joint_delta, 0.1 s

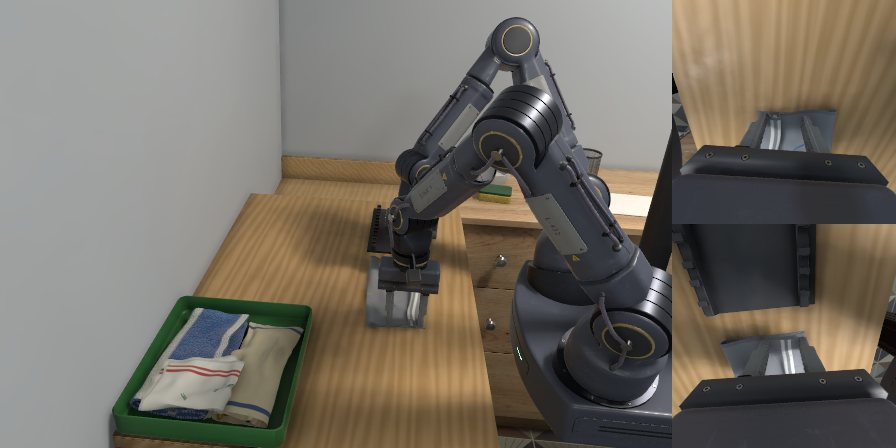R joints 0 28 3 119 -34 40 -59, 390 -201 15, 0 1 -100, -100 1 0, 42. L joints -24 43 8 108 -33 45 -33, 391 13 15, -1 0 -100, 100 -1 -1, 49. Torso joints 486. Base. Camera 418 987 706, 10 -88 -46, -99 -13 2

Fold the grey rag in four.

R501503500500501500500501 L502503499497500500498507 B500500500
